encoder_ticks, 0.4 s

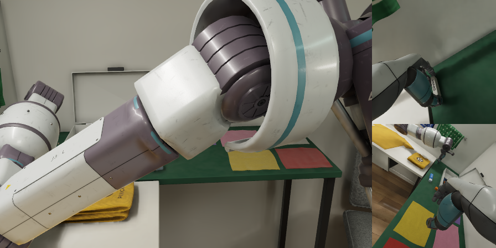R joints 92 69 -63 134 87 -61 -6, 520 -157 165, 0 0 -100, 38 93 0, 57, tips 21 19 153, 30 96 154, 6 96 155. L joints 58 50 -24 98 17 -103 82, 733 544 27, 1 3 -100, -34 -94 -4, 53, tips 21 -14 153, 30 -102 155, 6 -73 155. Torso joints 413. Base. Camera -345 500 519, 84 -41 -35, -44 -90 -1
3091,2831,1330,3577,3040,1360,1985,57,21,19,153,30,96,154,6,96,155,2711,2620,1777,3166,2239,878,2985,53,21,-14,153,30,-102,155,6,-73,155,413,0,0,2048

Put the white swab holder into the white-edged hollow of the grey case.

3091,2831,1330,3577,3040,1360,1985,57,21,19,153,30,96,154,6,96,155,2711,2620,1777,3166,2239,878,2984,48,21,-17,153,30,-101,155,6,-65,155,413,0,0,2048
